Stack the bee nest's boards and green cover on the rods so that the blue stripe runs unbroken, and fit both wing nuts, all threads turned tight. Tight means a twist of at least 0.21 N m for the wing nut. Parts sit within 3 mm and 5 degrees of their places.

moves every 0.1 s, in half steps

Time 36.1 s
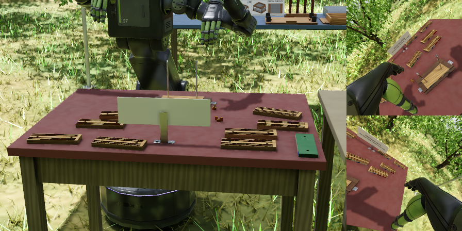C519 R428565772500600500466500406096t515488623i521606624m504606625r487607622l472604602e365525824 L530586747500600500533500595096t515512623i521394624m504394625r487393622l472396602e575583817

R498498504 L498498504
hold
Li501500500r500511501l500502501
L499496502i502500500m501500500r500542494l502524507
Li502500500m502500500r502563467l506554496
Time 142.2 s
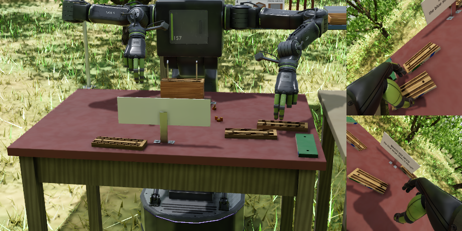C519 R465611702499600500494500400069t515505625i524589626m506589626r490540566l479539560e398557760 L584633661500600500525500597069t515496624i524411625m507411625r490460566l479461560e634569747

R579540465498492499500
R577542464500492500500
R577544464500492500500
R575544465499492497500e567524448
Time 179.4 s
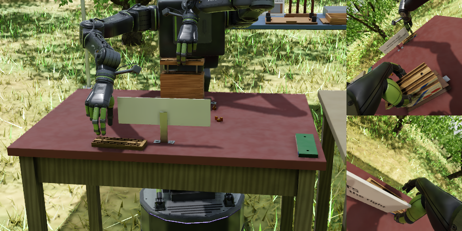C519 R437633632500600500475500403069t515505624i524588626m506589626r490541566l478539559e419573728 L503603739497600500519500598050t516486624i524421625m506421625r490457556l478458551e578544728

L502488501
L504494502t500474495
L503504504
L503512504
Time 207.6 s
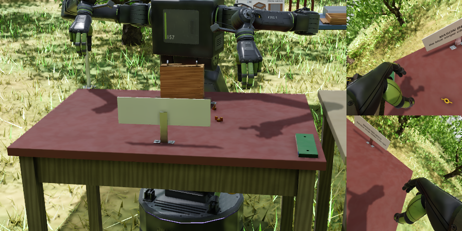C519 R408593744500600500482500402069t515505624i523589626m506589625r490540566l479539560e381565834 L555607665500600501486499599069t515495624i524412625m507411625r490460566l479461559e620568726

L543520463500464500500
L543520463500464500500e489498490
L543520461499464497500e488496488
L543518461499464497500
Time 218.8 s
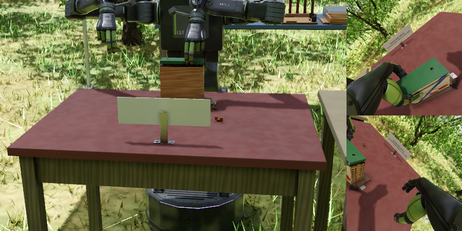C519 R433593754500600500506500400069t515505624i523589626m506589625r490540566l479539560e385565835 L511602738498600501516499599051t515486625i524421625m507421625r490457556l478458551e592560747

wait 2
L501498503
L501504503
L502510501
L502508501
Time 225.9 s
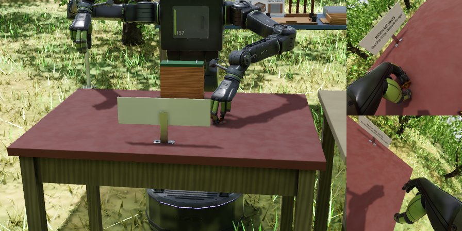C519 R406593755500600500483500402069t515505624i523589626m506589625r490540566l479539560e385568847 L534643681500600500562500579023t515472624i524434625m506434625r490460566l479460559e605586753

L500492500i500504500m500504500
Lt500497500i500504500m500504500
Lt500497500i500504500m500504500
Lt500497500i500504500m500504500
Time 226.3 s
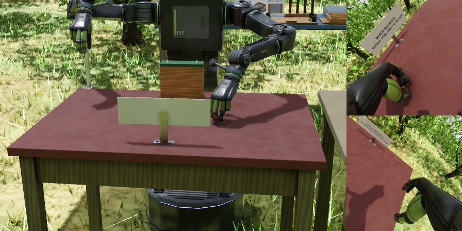C519 R406593755500600500483500402069t515505624i523589626m506589625r490540566l479539560e385568847 L534643681500600500562500579014t515468624i524439625m506439625r490460566l479460559e605586752

Lt500497500i500504500m500504500
Lt500497500i500504500m500504500
Lt499497500i500504500m500504500
Lt499497500i500504500m500504500
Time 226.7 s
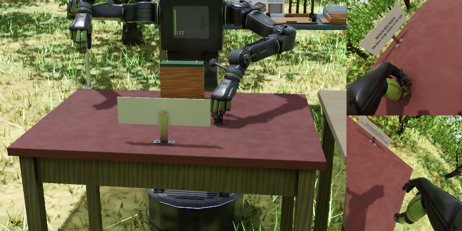C519 R406593755500600500483500402069t515505624i523589626m506589625r490540566l479539560e385568847 L534643681500600500562500579007t515465624i524444625m506443625r490460566l479460559e605586752

Lt500496500i500505500m500505500
Lt500501500i500505500m500499500
Lt500495499i499503499m500503499r500500499
L504498502t501491497i499503498m500504498r500500498l500500499
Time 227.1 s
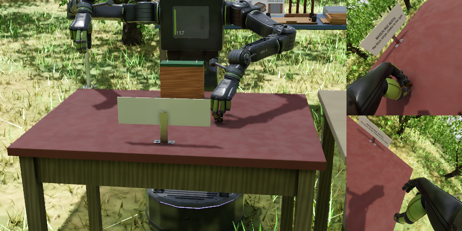C519 R406593755500600500483500402069t515505624i523589626m506589625r490540566l479539560e385568847 L534643681500600500562500579003t515464624i523447625m506445625r490460566l479460559e605586752

L504482502t501489497i499504498m500505498r500500497l500500497
L500462504t501490497m500505498r500500497
L490440515499498502500i499504498m499506497r500500497l500500498e506468496
L480428532500494500500t501490497i499505498m499507497r500500497l500500498
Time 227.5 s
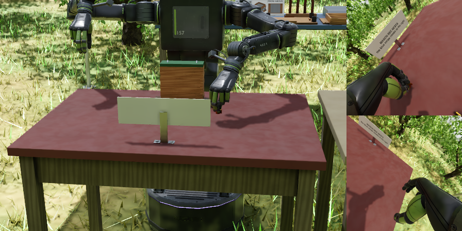C519 R406593755500600500483500402069t515505624i523589626m506589625r490540566l479539560e385567847 L533633683500600500561500579000t515461624i523448625m506446625r490460562l479460556e607582752

L465430550500490500500t501489496i499506498r500500497l500499498
R503498504 L453438564503486499500t501487495m500508496r500500497l501499498
L451442569503484499500t501486495i498506498r500499498l500499498
L448446570500484500500t502484494i498506497m499509495l500499498
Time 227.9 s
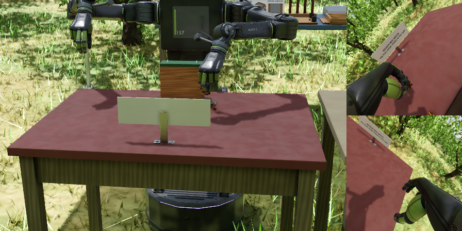C519 R406593755500600500483500402069t515505624i523589626m506589625r490540566l479539560e385567847 L523620697500600500552500586000t515461624i523450625m507446625r491460559l479459553e606576751

L447448572500484500500t502483493i498507497r499499499
L449448573503484499500t502482493m499510495r499499499
L449446573503484499500t502481492i498508497r500499498l500500499
L447448572501484498500t503480492m499511495e449460482
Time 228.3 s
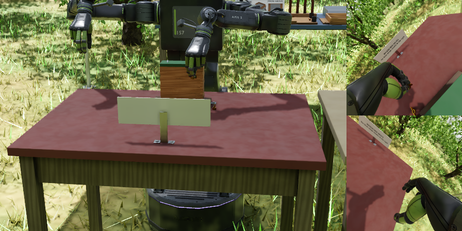C519 R406593755500600500483500402069t515505624i523589626m506589625r490540566l479539560e385567847 L511608713500600500540500592000t515461624i524450624m507446625r490458557l478459552e599570748

L447448572501484498500t503479491i497508496m499511494r500499498l500500499
L450450571503482499500
L449448573503482499500
L447448572500484500500
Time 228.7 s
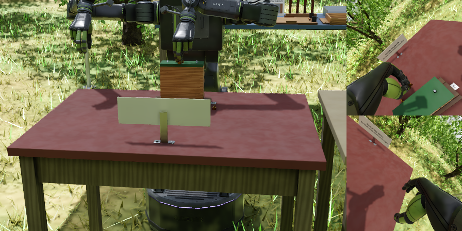C519 R406593755500600500483500402069t515505624i523589626m506589625r490540566l479539560e385567847 L499597729500600500528500596000t515461624i522450624m507446625r490458556l478459551e585561745

L450456571500484500500
L455466565501486498500e425456503
L465484550501490498500e445452509
L481500531502492501500e468472507
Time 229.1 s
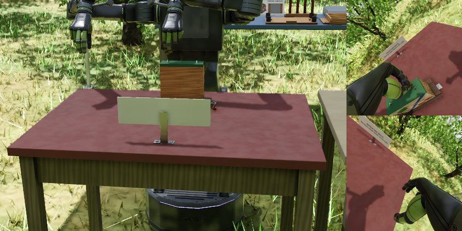C519 R406593755500600500483500402069t515505624i523589626m506589625r490540566l479539560e385567847 L489592741500600500518500598000t515461624i522450624m507446625r490458556l478459551e570552745

L493504514t502482493i499507497m498510495r500499499
Lt501485495i500506498m498508496l500499499
hold
Li499506498
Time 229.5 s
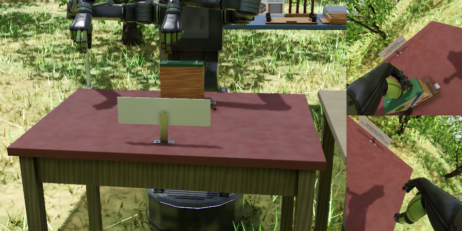C519 R407593755500600500483500402069t515505624i523589626m506589625r490540566l479539560e385567847 L489593742500600500517500599000t515461624i524450625m506447625r490457555l478458551e568551746

L502500501t502484494i498507497m500508496
L503512499
L502524496t502483493i498508497
L501524498m499509496
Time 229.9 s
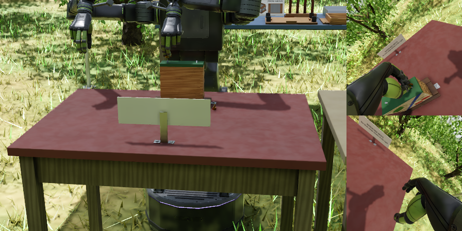C519 R406593755500600500483500402069t515505624i523589626m506589625r490540566l479539560e385567847 L489596741500600500517500599000t516461624i524450625m507447625r490457555l478458550e569553745

L502520501t501482493
L504516502
L504512502t502480492
hold
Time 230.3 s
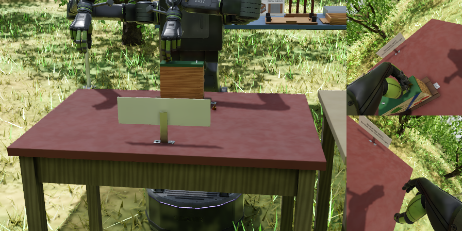C519 R407593755500600500483500402069t515505624i523589626m506589625r490540566l479539560e385567847 L489599741499600500517500598000t515461624i524450625m506448625r490457555l478458550e569555745

L504498502t502479491i497509496m499509495
Lt503477490m499510494
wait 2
Lm499510495
hold
Lt501488496i498505498m499505498
Lt499500500i500501500m500500499
Lt500502500i500498500m500498500
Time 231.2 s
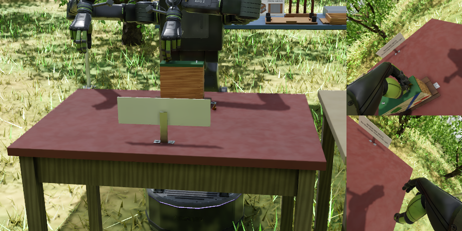C519 R406593755500600500483500402069t515505624i523589626m506589625r490540566l479539560e385567847 L489599741500600500517500598000t515461624i524450625m506447625r490457555l478458550e569555745

Lt500504500i500496500m500496500
Lt500511500i500488500m500489500r500501502l500501502
L501498503t500516500i500483500m500486500r500502506
Li500487500m500490500r500501504l500502503
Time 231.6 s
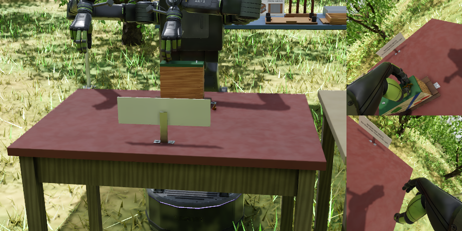C519 R407593755500600500483500402069t515505624i523589626m506589625r490540566l479539560e385567847 L489599741500600500517500598018t515471624i524439625m506437625r490458558l478458552e569555745

Lt500504500r500503504l501502505
Lr500501505l501501503
Lt500497500
Lr500499503l500500502
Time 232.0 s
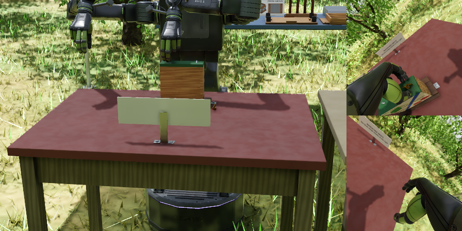C519 R406593755500600500483500402069t515505624i523589626m506589625r490540566l479539560e385567847 L489599741500600500517500598028t515475624i524432625m506432625r490460564l478460556e569555745

L504496502r500500502
L504486502
L502468501l500500502
L508452493500504500500
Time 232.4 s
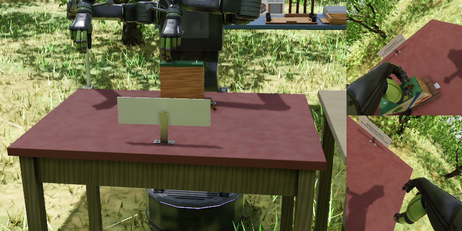C519 R406593755500600500483500402069t515505624i523589626m506589625r490540566l479539560e385567847 L489596741500600500517500599027t515474624i524432625m506432625r490460566l478460558e569554745

L516444481500514500500l501500501
L528462465499524502500l501501501
L539498452499530502500e569514500
L543528448499534502500
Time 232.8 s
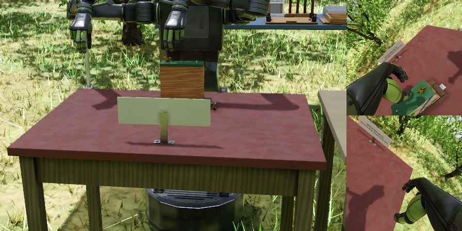C519 R406593755500600500483500402069t515505624i523589626m506589625r490540566l479539560e385567847 L494590734500600500533500594027t515474624i524432625m506432625r490460566l479461560e579553746

L545542449499536502500
L545546453499536502500
L545546458499536502500
L544546464497536501500
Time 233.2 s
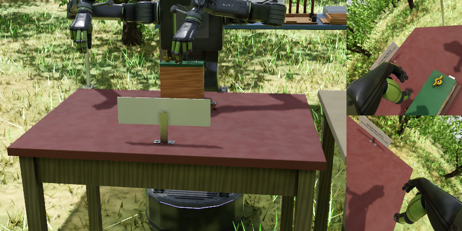C519 R407593755500600500483500402069t515505624i523589626m506589625r490540566l479539560e385567847 L503600723500600501557499582027t515474624i524432625m506432625r490460566l479461560e595563747

L546546469497536501500
L548544475499536502500
L551544478499536502500e551528523
L550544484499536502500e549522524
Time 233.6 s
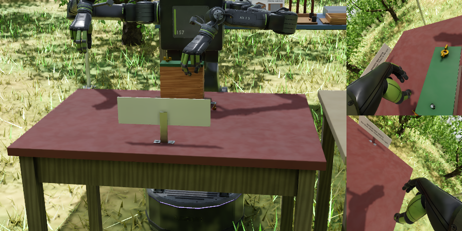C519 R407593755500600500483500402069t515505624i523589626m506589625r490540566l479539560e385567847 L513610716500600500578500563027t515474624i524432625m506432625r490460566l479461560e607571751

Re500500500 L551546491499536502500
L551546496497534501500
L553544501497536501500
L554552504500536500500
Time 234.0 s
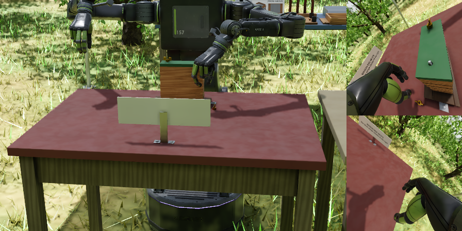C519 R406593755500600500483500402069t515505624i523589626m506589625r490540566l479539560e385567847 L524621715500600500592500540027t515474624i524432625m506432625r490460566l479461560e616576757

L549552504499534502500
L540550504497526501500
L525542503498516499500
L513528502500508500500
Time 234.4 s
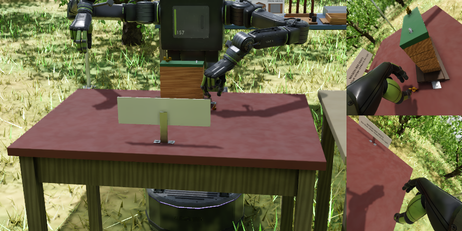C519 R407593755500600500483500402069t515505624i523589626m506589625r490540566l479539560e385567847 L533632715500600500598500521027t515474624i524432625m506432625r490460566l479461560e620582761

L504512502500504500500
hold
hold
hold
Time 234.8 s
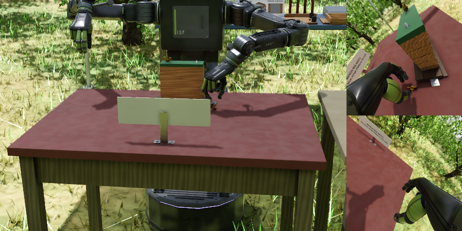C519 R407593755500600500483500402069t515505624i523589626m506589625r490540566l479539560e385567847 L533634715500600500598500519027t515474624i524432625m506432625r490460566l479461560e620583761

L504512502500504500500
L506528501500508500500
L506536501500506500500
L504536502
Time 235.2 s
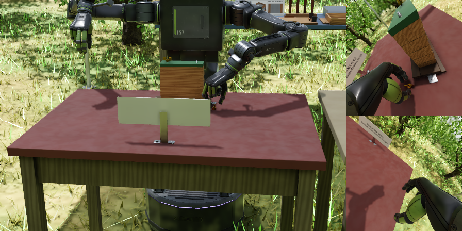C519 R407593755500600500483500402069t515505624i523589626m506589625r490540566l479539560e385567847 L534641715500600500599500515027t515474624i524432625m506432625r490460566l479461560e619585761

L504528502
L501518503
L501508503
hold
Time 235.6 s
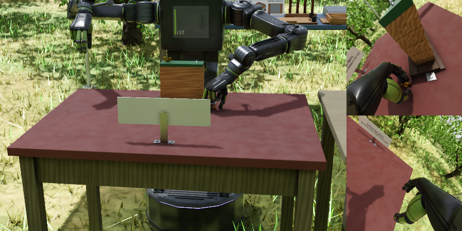C519 R407593755500600500483500402069t515505624i523589626m506589625r490540566l479539560e385567847 L534644716500600500599500515027t515474624i524432625m506432625r490460566l479461560e619587761

L502500501
hold
L502498501t499496500i500504500m500505500
L500496500
L497492501t499495500i500504500m500505500
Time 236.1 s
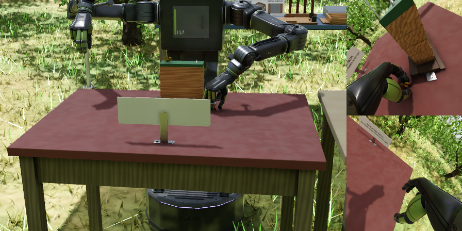C519 R407593755500600500483500402069t515505624i523589626m506589625r490540566l479539560e385567847 L534644715500600500599500515020t515471624i524436625m506437625r490460566l479461560e619587761

Lt500496500i500504500m500505500
Lt500496500i500504500m500505500
L502496501t500496500i500504500m500505500
Lt500496500i500504500m500506500
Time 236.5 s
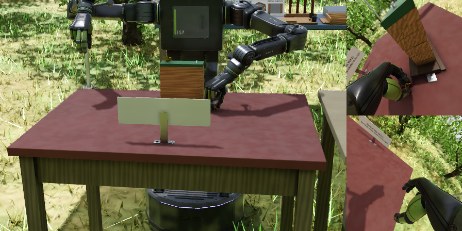C519 R407593755500600500483500402069t515505624i523589626m506589625r490540566l479539560e385567847 L533643715500600500599500515010t515466624i524440625m506442626r490460566l479461560e619587761

Lt500496500i500504500m500506500
Lt500501500i500504500m500501499
Li500505500
Lt500500499i500505500
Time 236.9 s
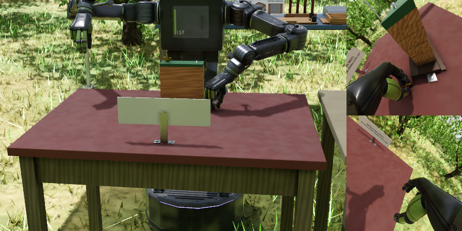C519 R407593755500600500483500402069t515505624i523589626m506589625r490540566l479539560e385567847 L533643715500600500599500515008t515467625i524446626m506443625r490460566l479461560e619587761

Li500505500
Lt501491498i499502499m500504499l500500499
Lt501490498r500499498l500500498
L502496501r500500497l500500497
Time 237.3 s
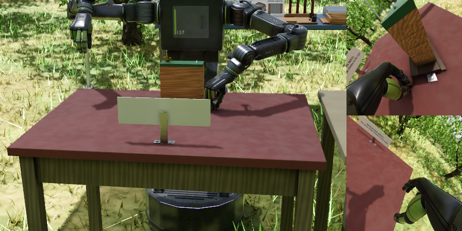C519 R407593755500600500483500402069t515505624i523589626m506589625r490540566l479539560e385567847 L533643715500600500599500515001t516462624i523447625m507445625r490460565l479461558e619587761

L502482501t500493498i499502499m499504498r500500497
L501460503i499504499m499505498r500500497l501499497
L501434503499502502500t500494498i499505498r500500497
L501416503t501493498m500505498r500500497l501499498e504462495
